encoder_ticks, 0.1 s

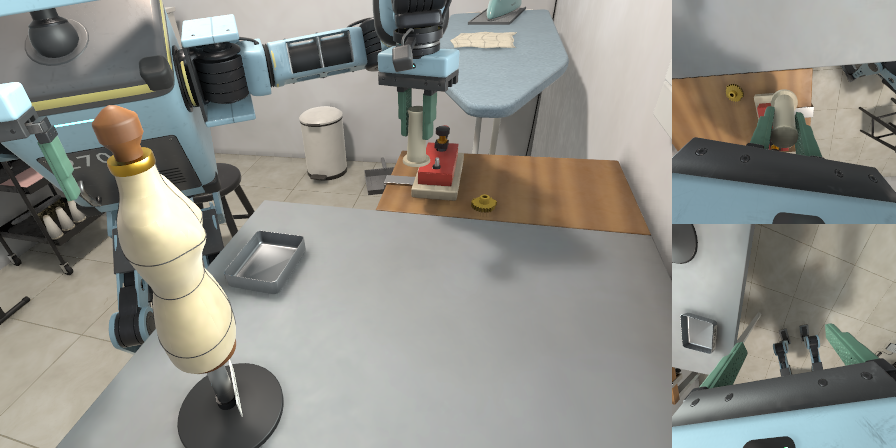R joints 152 10 -91 81 -65 98 -107, 499 5 192, 0 0 -100, 0 -100 0, 110. L joints 118 91 -57 104 96 -115 -34, 386 545 135, 0 0 -100, -75 -66 0, 27. Torso joints 262. Base. Camera 1003 292 410, -82 14 -56, 23 97 -10
3782,2157,1017,2974,1314,3157,835,110,3391,3081,1402,3230,3145,741,1658,27,262,0,0,2048

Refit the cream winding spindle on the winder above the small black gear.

3779,2157,1015,2976,1312,3154,836,110,3387,3092,1413,3210,3140,731,1665,18,265,0,0,2048
